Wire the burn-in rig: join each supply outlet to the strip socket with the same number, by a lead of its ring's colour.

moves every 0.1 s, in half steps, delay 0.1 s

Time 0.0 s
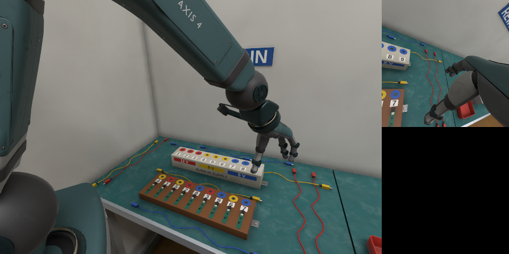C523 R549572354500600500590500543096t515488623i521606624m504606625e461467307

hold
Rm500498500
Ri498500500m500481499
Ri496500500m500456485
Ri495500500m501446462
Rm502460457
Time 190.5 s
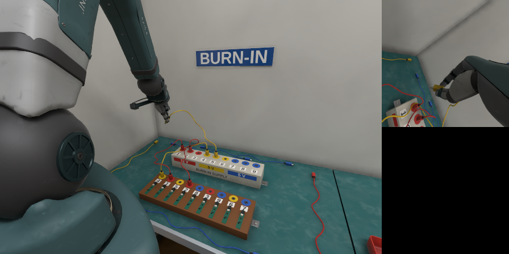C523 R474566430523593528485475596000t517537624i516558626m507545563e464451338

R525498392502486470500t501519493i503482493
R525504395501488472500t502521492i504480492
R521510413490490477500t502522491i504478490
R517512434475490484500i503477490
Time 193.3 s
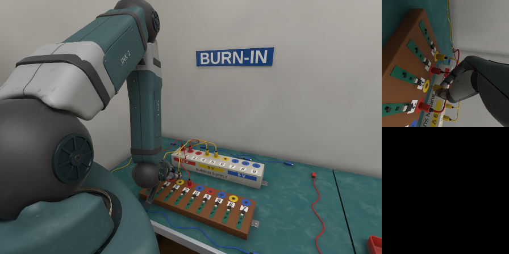C523 R482611397561566544444496583000t517536625i516558626m507545563e472488369

R500514500500500500500
R500510500
R500510497
Rt501512496i502488496
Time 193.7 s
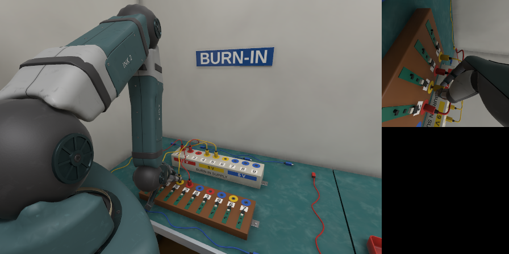C523 R482613397561566544444496583000t516537624i516558626m507545563e472491370

Rt502514495i502486495
Rt503516494i503484494
Rt503518493i503481493
Rt503521492i504478491
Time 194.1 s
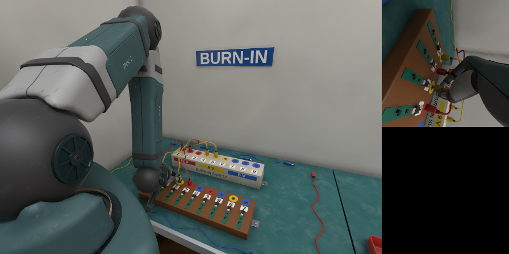C523 R482614397561566544444496583000t516537624i516558626m507545563e472491370

R502506499t503522491i504477490
R502508499
R503508498
R503508498
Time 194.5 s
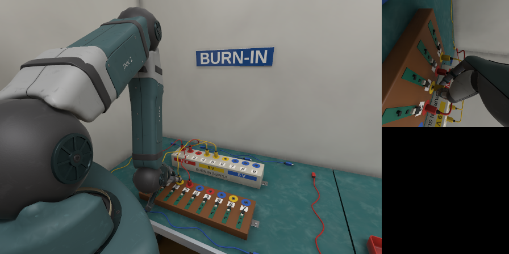C523 R482614397561566545444495583000t516538624i519559626m507545563e472491371

hold
Rt505520492i501476489
Rt504515495i500480492
R503504498t501505498i500494498
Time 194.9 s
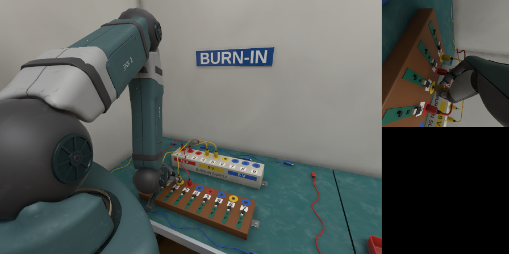C523 R482614397561566545444495583000t515538624i516559626m507545563e472492371

R502500499t500499500i502501501
R502500499t500498500i502503500
R502500499500500500500t500496500i502504500
R500498500504496492500t500494500i499504499m500499505
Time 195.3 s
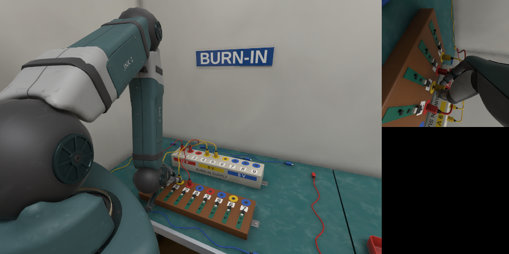C523 R482614396561566544444496583003t515535624i519562626m507545563e472491370

R500494500509490483500m500499506
R497492500514488476500i497500499m500500506
R497490500516486472500m500500506
R497492500513488475500m500500505
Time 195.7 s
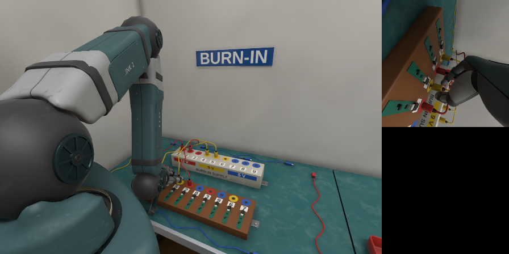C523 R482612397566551555437498578008t515531624i516564625m507544570e472497373

R497496500511492481500m500499503
R500498500507496489500m499500502
hold
hold
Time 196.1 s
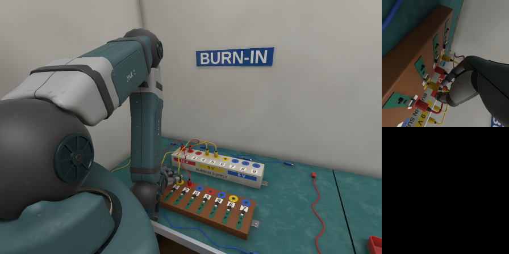C523 R482611397568542560434500575008t515531624i516564625m506544574e471501374

hold
R501500502
Rt500504500i500495500
R501500502
Ri500495500
Rt500503500i500495500
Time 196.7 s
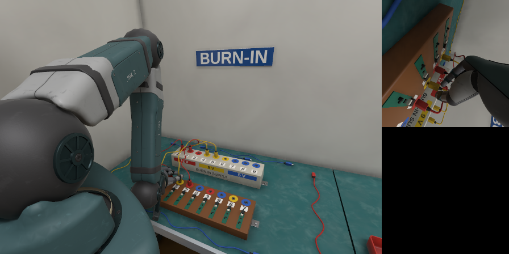C523 R482611397568542560434500575003t515534624i516560625m506544574e471501374

Rt500503500i500495500
Rt500503500i501495500
Rt500504501i501494500
Rt500501500i500497499
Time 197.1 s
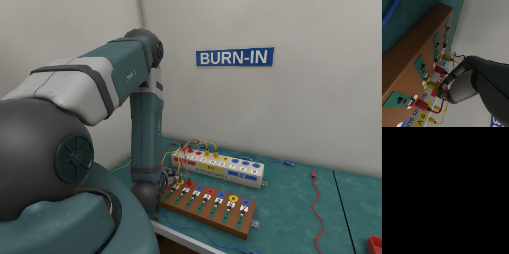C523 R482611397568542560434500575000t515536624i516555626m506544574e471501374

Rt501506498i501493497m500500499
Rt501513495i502485495m501500497
Rt502515495i503485495
Rt501514496m500500497
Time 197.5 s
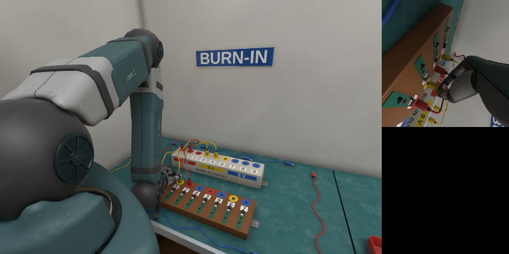C523 R482611397568542560434500575000t515537624i516554626m506544572e471501374

Rm500500497
Rt502515495i502483494m500500497
R500502500t502517494i502481493m500500497
Rt501518493i501479491m500500497
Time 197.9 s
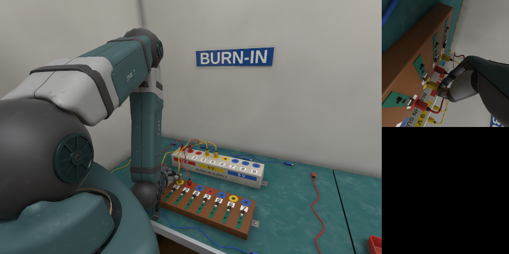C523 R482611398568542560434500575000t516538625i519554626m506544568e471501374

R502502499m500500497
R502502496t502519493m500500497
R502506496
R502508496m500501498
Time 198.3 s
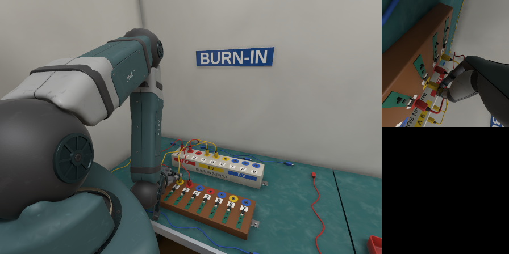C523 R482611397568542560434500575000t515538625i519553626m506544564e471501374

R502510496
R502514496
R502516496
R505514496
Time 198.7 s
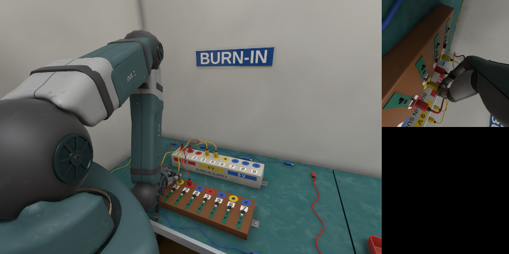C523 R482612397568542560434499575000t515538624i519554626m506545563e471503374

R504512495
R504516495
R502516496496500501500
hold
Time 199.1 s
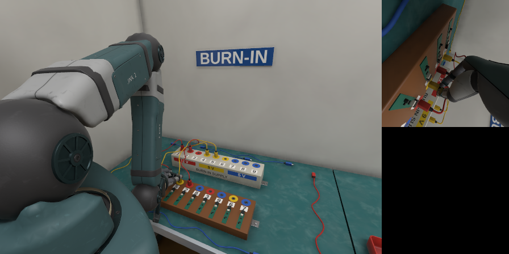C523 R482612397568541560434499575000t514539624i518554626m506545563e472504375

hold
R502504496
R502494496
Rt502511495i501486494m500500502
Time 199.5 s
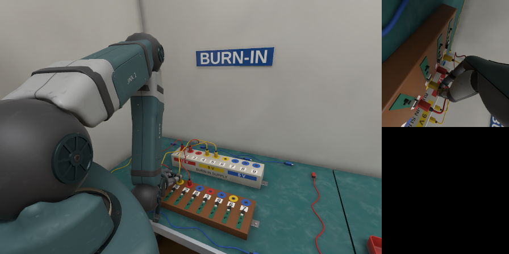C523 R482612397568542560434499576000t515539624i518554626m506545563e472502374

R502498496t500499499i498499498m500500506
R502498496500500500500t499491500i497509499m500499510
Rt499490500i497511499m500499508
Ri498511499m500500502
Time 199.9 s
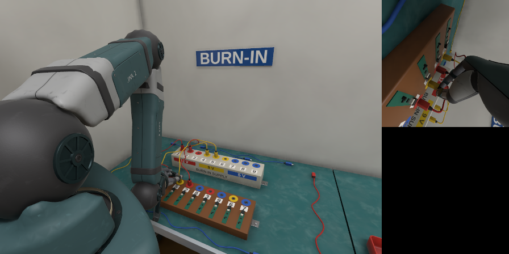C523 R483611397568543559435500576002t515534624i516559625m506544571e472502374

Rt500497500i499505500m500500502
Ri500501500
R499498498
R487484487500496500500i500499500
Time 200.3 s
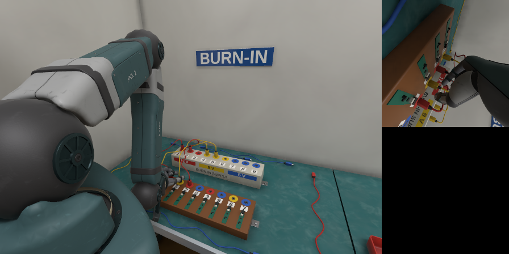C523 R482611396568543559435500576011t515529624i515566625m507544574e472502374

R476472478498494501500
R477470483488494501500
R485478494477496503500
R494486505470498503500
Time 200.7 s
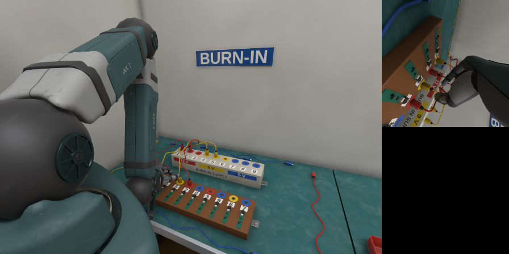C523 R478606393566548558432505573011t515529624i515565625m506544574e468491371

R499490511465500504500
R498488517465500504500
R497478522468498505500t500498500i500502500
R496450531481500505500
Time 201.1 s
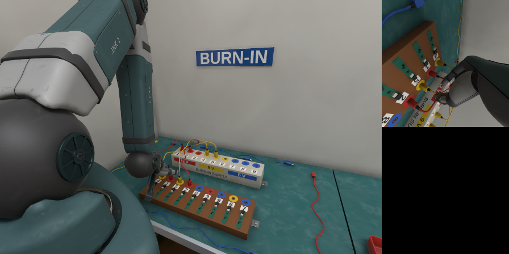C523 R478604396564562545431521569011t515528624i515566625m506544574e466474362

R499420538494502505500t500498500
R503406536499510511500
R505402529500518520500
R512410519501524524500
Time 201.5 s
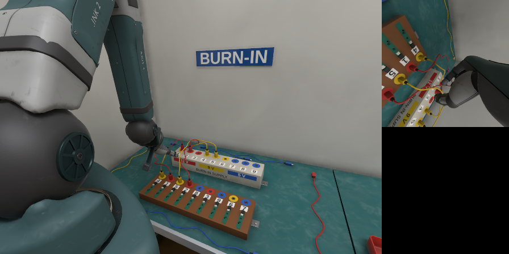C523 R478586403561569539434517573014t515526624i515567625m506544574e464456344

R520422510501528524500
R533442500503530523500
R545458490503532520500
R555474483503534520500
